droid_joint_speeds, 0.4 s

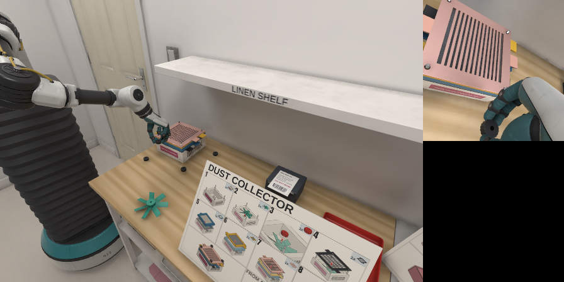R joints -26 73 103 47 -48 35, 356 -535 146, -21 -4 -98, 96 -21 -20, 17, tips 15 31 124, 23 62 125, 6 64 126, -10 43 55, -22 42 50. Torso joints 452. Base. Camera 16 -1263 647, 56 62 -55, 74 -67 -1

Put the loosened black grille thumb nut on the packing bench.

[0.08, -0.07, -0.05, 0.04, -0.05, -0.11, 0.98, 0.000, 0.000, 0.000, 0.000, 0.000, 0.000, 0.000, 0.000, 0.000, 0.000, 0.000, 0.000, 0.000, 0.000, 0.000, 0.000, -0.164, 0.153, 0.053]
